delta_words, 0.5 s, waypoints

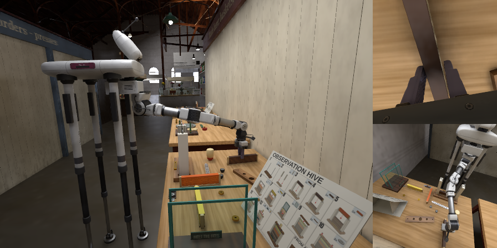R 378 502 1313, 0 100 -1, 19 -1 -98, 30. Base. Camera 560, -1 19 98, 100 3 0

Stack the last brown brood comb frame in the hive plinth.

R up 18 close 30 B499501500
